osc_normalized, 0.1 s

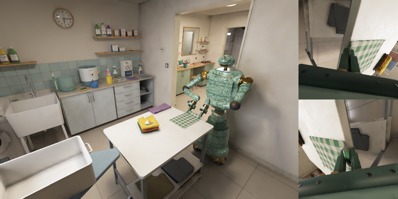R 442 -179 812, 67 0 -74, -74 -2 -67, 12. L 442 -18 816, 68 -1 -74, 74 1 68, 3. Base. Camera 1729 707 1637, -56 -73 -40, -79 62 -2

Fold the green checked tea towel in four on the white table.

[-0.003, 0.000, 0.007, 0.000, 0.000, 0.000, 0.89, -0.003, -0.001, 0.008, 0.000, 0.000, 0.000, 0.98, 0.000, 0.000, 0.000]
